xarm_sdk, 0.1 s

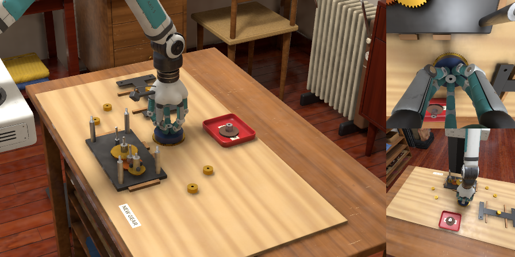R 578 132 808, 0 0 -100, 81 58 0, 19, tips 0 -17 147, 17 -6 146, 10 14 147, -10 15 147, -16 -5 147. Base. Camera -70 -1248 1748, 39 75 -53, 89 -46 1
arm.set_servo_cartesian([578.1, 131.8, 807.7, -179.8, 0.2, 125.6])
arm.set_gripper_position(102)
arm.move_thumb(0.0, -16.9, 147.2)
arm.move_index(17.4, -5.9, 146.5)
arm.move_middle(10.3, 14.5, 146.7)
arm.move_ring(-10.2, 14.5, 147.3)
arm.move_little(-16.2, -5.4, 147.4)
base.move(0.0, 0.0, 0.0)

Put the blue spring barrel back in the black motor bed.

arm.set_servo_cartesian([578.2, 132.0, 807.5, -179.8, 0.2, 125.6])
arm.set_gripper_position(85)
arm.move_thumb(0.0, -14.8, 145.6)
arm.move_index(12.2, -3.8, 145.2)
arm.move_middle(7.7, 10.8, 145.4)
arm.move_ring(-7.8, 10.7, 145.3)
arm.move_little(-11.4, -3.8, 145.2)
base.move(-0.1, -0.1, 0.0)
